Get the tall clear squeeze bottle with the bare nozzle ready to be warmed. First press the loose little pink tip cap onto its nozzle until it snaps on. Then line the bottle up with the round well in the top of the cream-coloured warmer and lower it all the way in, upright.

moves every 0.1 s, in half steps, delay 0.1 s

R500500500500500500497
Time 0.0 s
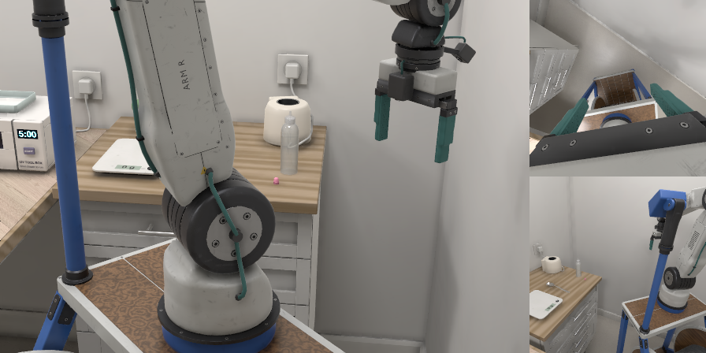C523 R560597513500600500563500422110

R495502509
R489506526500502500491
R480514550
R470520572500504500494
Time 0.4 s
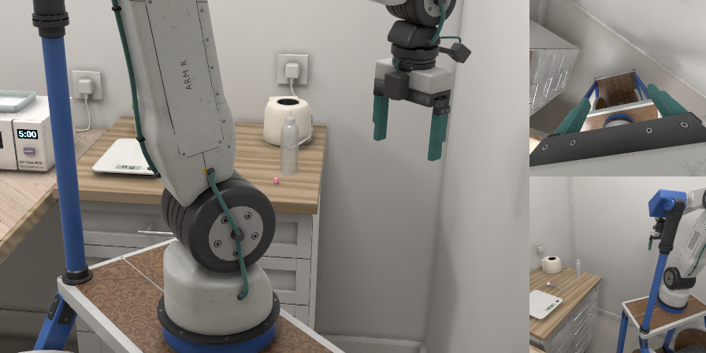C523 R558598517500600500562500422101

R463524587
R461524595502504501493
R460526596502506501500
R460526596502506501494
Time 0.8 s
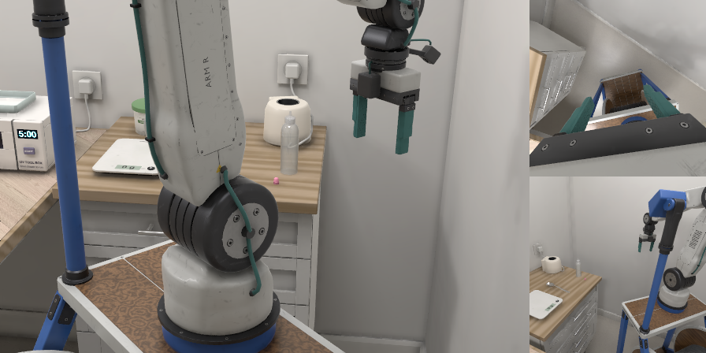C523 R550604536500600500560499420088

R460526596502504501500
R460526598502504501493
R460528596502504501500
R460528596502504501493
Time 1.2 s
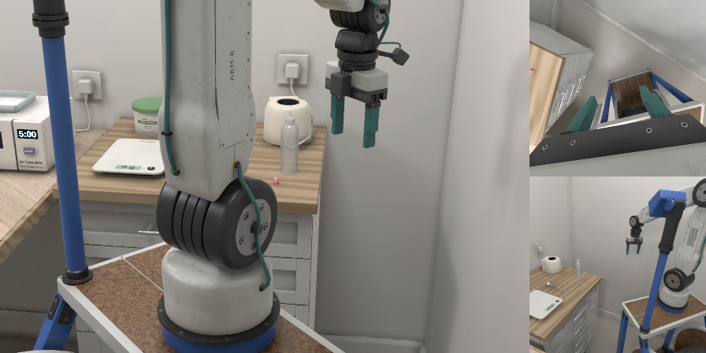C523 R541610557500600500557499418075

R460528596502506501500
R460528598502506501494
R460530596500504500500
R460532596500504500493
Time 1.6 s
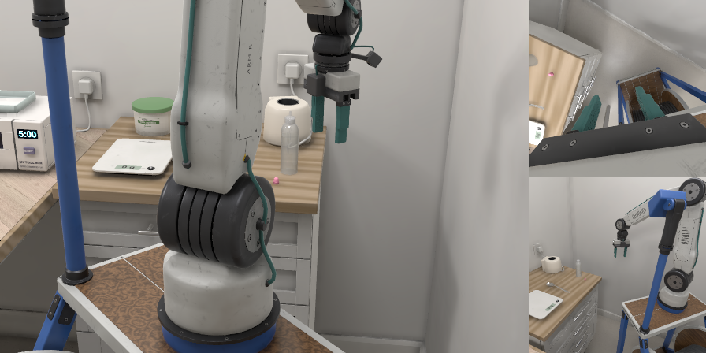C523 R531617581501600499554499416062

R460532596502504501500
R463530595502506501493
R463532595
R461532595502504501493
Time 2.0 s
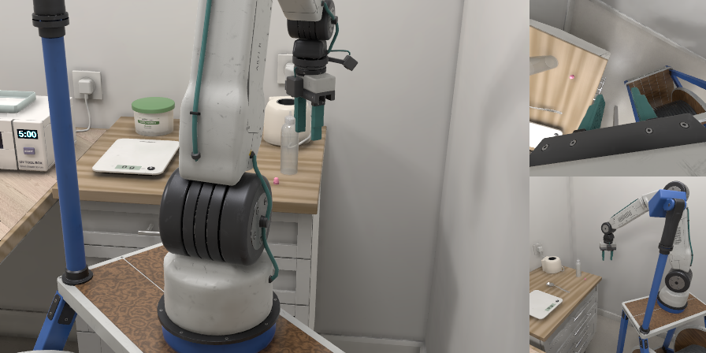C523 R523623599501600499551499414048

R461534595502506501500
R463536595502506501493
R465546589502504501500
R467558582502504501500
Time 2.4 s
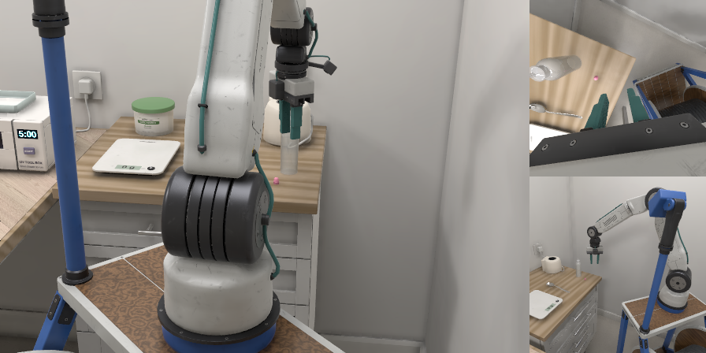C523 R514633623500600500547499412034

R473572565502504501500
R481582546
R489574528
R496556513
